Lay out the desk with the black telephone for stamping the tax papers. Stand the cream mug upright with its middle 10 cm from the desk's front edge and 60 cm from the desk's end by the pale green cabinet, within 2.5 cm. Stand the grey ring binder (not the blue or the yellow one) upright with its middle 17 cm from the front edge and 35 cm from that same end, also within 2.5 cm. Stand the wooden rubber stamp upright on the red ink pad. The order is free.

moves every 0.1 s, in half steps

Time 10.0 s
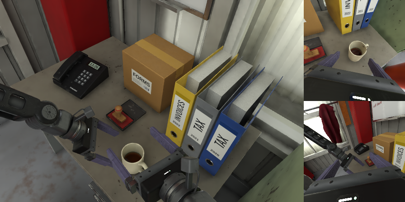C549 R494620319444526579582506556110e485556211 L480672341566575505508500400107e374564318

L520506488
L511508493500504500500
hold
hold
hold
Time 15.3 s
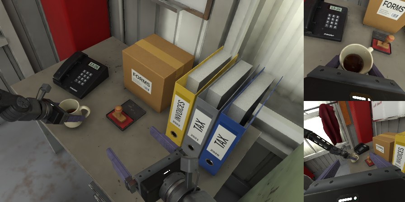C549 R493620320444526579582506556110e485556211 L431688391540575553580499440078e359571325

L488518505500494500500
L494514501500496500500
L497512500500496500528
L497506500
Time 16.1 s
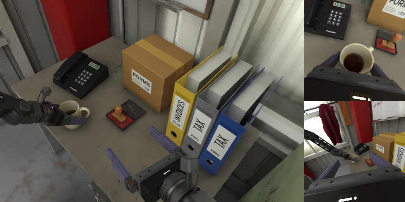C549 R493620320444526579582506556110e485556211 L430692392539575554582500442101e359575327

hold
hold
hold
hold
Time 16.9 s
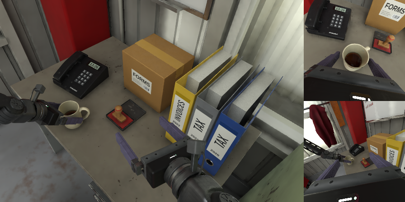C549 R499616327451529582587508549110e485554214 L428685388539575554582500442106e356568323

R563470580490530500500 L459438446
R566472583492530501500 L454442439
R568474584492530501500 L455448438
R571478587492532501500e519482552 L459456440
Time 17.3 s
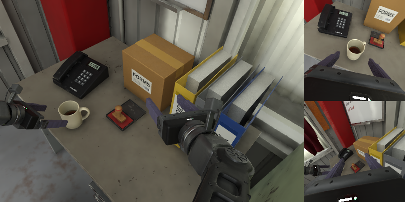C549 R516610348472537589596512526072e489548225 L417671374539574555582500442106e347555312

R571482584492532501500e519482559 L467470452
R574484584490530502500e514478571 L477482468
R575486582490530502500 L489492485
R576488583492532501500 L497498495
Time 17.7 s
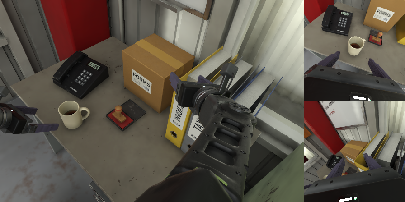C549 R532607367490543590599515503072e492543242 L414668368539575554582500442106e342550305

R579490580490534500500
R580492576490534500500
R584492571490536500500
R589494565488538498500
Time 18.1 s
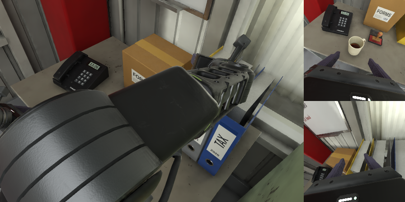C549 R550606384512551585596515477072e489540265 L413668368539575554582500442106e342550305

R586496553490538497500
R584498540488536495500
R581498525485536496500e464520600
R574500511484536494500
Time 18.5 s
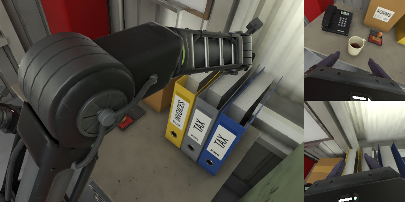C549 R567607392532558575588511454072e483543289 L414668368539575554582500442106e342550305

R567504498484534494500
R560508487484530494500
R544512490488524495500
R531514497493516496500
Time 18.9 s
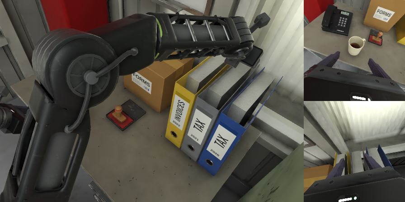C549 R580610391549565558575502434072e477550305 L413668368539575554582500442106e342550305

R520512498495508496500
R510508500498504499500
hold
hold
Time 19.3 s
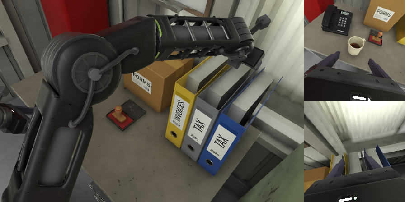C549 R582611392551566555573500432072e477553309 L414668368539575554582500442106e342550305

hold
R498496499
R502498501
R510498510
R520498519
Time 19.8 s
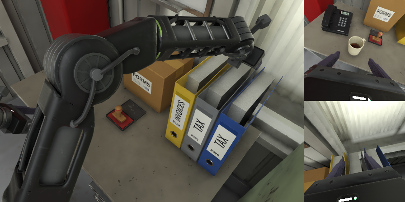C549 R584611393551566555573500432072e478555310 L413668368539575554582500442106e342550305

R531504531501502498500
R539508537
R530512530
R519512515500502500500
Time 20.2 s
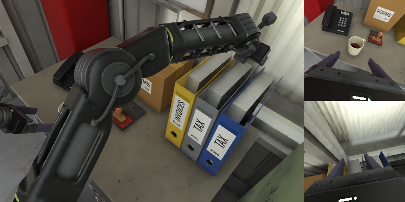C549 R591614400552566555573500431072e485565316 L414668368539575554582500442106e342550305

R509510508
R503512503501500498500
R500512500
R498514499
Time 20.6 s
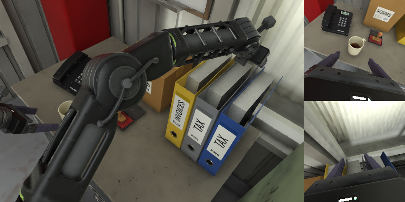C549 R593617402552566554572500431072e487568317 L413668368539575554582500442106e342550305

R498512499
R498510499
hold
R497500497
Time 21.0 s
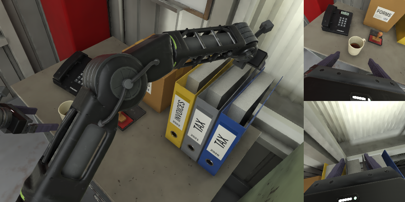C549 R593620402552566555572500431072e487568318 L414668368539575554582500442106e342550305

hold
hold
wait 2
R498494496
R497494495
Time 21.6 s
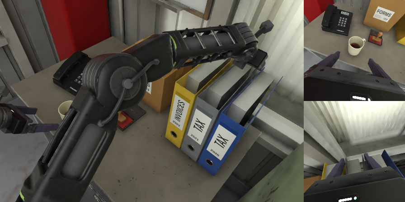C549 R593620402552566555572500431072e487568318 L414668368539575554582500442106e342550305

R495494496
hold
hold
hold
R487502484496500502500
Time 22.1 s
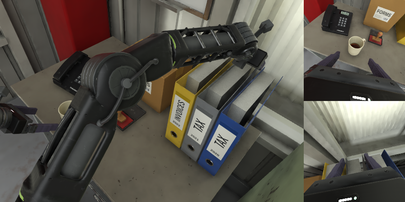C549 R593620402552566555572500431072e487568317 L414668368539575554582500442106e342550305

R474506471492500506500
R466506462492500509500
R461510455490500510500
R458508453490500510500
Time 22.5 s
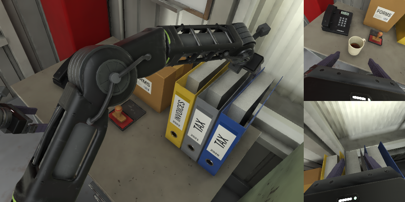C549 R586622394548572550572500431072e482562315 L413668368539575554582500442106e342550305

R457506455491500508500
R458504453492500506500
R460504454492500506500
R466502462495500506500
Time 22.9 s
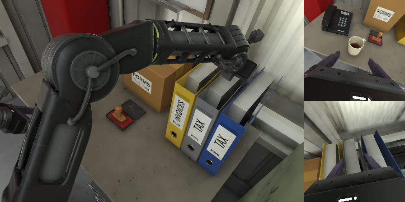C549 R578623385545576547573500431072e476554310 L413668368539575554582500442106e342550305

R473502470496500505500
R482500480
hold
hold
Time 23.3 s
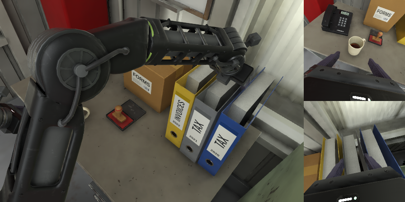C549 R574624381543578545573500431072e474551308 L414668368539575554582500442106e342550305

R498498496499500502490
R498498496499500502490
R498498496500500500460
R498498496500500500490
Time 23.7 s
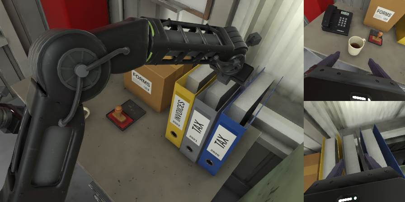C549 R574624381542579545573500431072e474551308 L413668368539575554582500442106e342550305

R498498496500500500490
R498498496500500500490
R498496496
R498492496
R498488496
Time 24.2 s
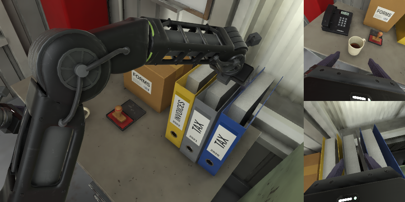C549 R574624381542579545573500431071e474551308 L414668368539575554582500442106e342550305

R498482496
R497474497
R498464499
R500460497
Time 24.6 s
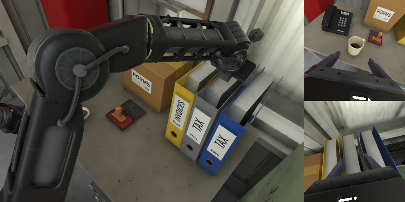C549 R573620380542579544573500431071e473551307 L414668368539575554582500442106e342550305

R500464497
R498472496
R497474495
hold
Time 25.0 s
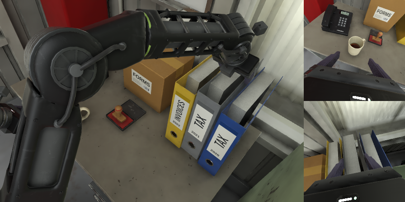C549 R574616380542579545573500431071e473550307 L414668368539575554582500442106e342550305

hold
hold
hold
R486492489
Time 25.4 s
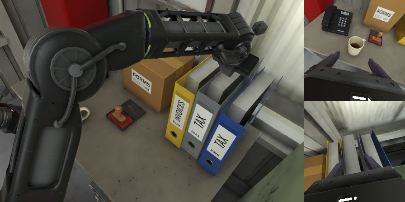C549 R573616380542579545573500431071e473550307 L414668368539575554582500442106e342550305

R476490475
R460488460e467476478
R449488448e454470468
R437490435e450464451
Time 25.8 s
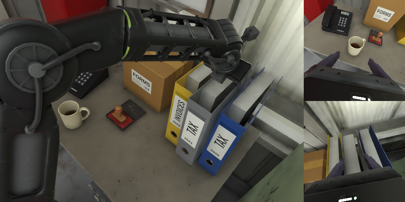C549 R565615371543578545573500431071e465544300 L414668368539575554582500442106e342550305

R428492423e440462441
R422492418e432470441
R421490420e423480445
R421490420497502500500e417490450
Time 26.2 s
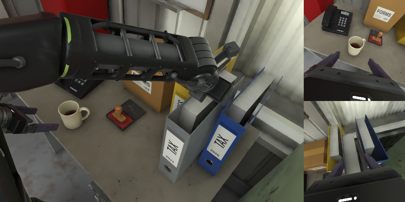C549 R548615354542579545573500431071e450537286 L414668368539575554582500442106e342550305

R422490418e411498451
R422490418e410508452
R425490421e409516454
R432490429500500500500e415524462
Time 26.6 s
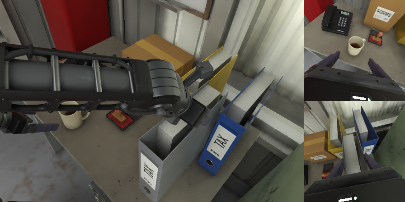C549 R532615337542579544572500431071e430538274 L414668368539575554582500442106e342550305

R441490439
R454490455
R463490470
R460494488
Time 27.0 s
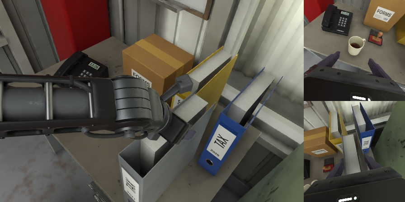C549 R523614329542579545572500431071e417543268 L413668368539575554582500442106e342550305

R451496506
R436496525
R424496539
R416496552
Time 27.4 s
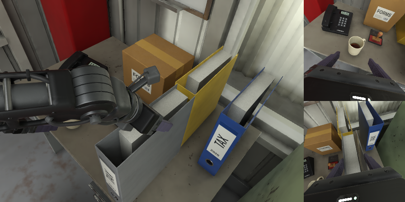C549 R507615336543579544572500430071e404552267 L413668368539575554582500442106e342550305

R415496562
R420494569
R430494572
R450496570500496500500
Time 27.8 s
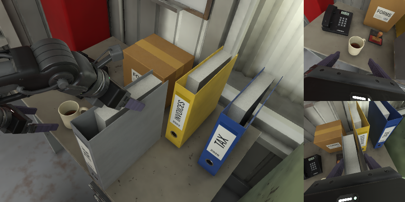C549 R491616352543579544572500431071e395563270 L413668368539575554582500442106e342550305

R469498563
R489506548
R505516532
R509518515
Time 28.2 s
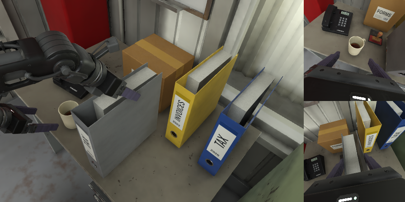C549 R489619362542579545573500431071e395564276 L413668368539575554582499442106e342550305

R507516504e510492510
R504512498e509492505
R504514498500500500514
R501508498
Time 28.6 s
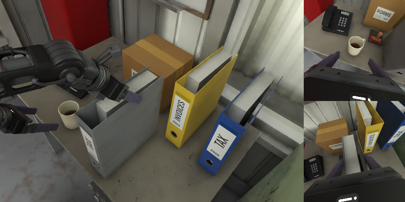C549 R490624363543578545573500432072e397563277 L413668368539575554582499442106e342550305

hold
hold
hold
hold
hold
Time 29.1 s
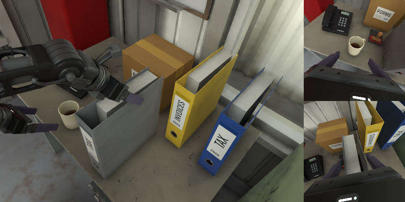C549 R490624363542579545573500432085e397563278 L413668368539575554582499442106e342550305

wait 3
R503500497
hold
R503500497
hold
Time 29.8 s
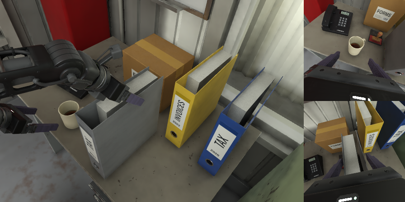C549 R490624363542579545573500432085e397562278 L413668368539575554582499442106e342550305

hold
R501484498
R501466498
R507444495
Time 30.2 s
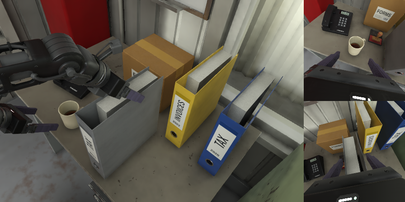C549 R490619363542579545573500432085e397562277 L413668368539575554582499442106e342550305

R514426493
R519422490
R524426489
R522446489
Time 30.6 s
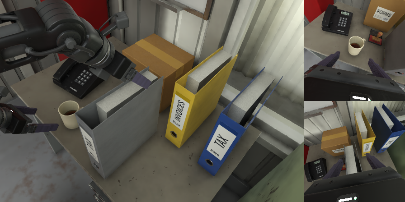C549 R494604361542579545573500432085e400559278 L413668368539575554582499442106e342550305

R516466490
R509484495
hold
hold
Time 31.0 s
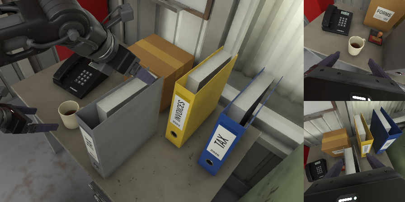C549 R496600360542579545573500432085e401558278 L413668368539575554582499442106e342550305

hold
R500498497
hold
hold
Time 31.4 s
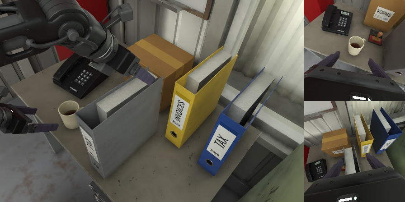C549 R496600360542579545573500432085e401558278 L413668368539575554582499442106e342550305

hold
hold
hold
hold
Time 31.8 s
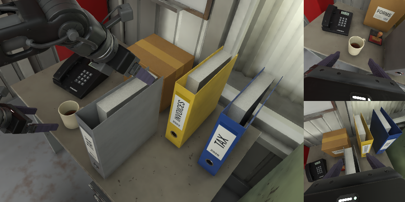C549 R496600360542579545573500432085e401558278 L413668368539575554582499442106e342550305

done
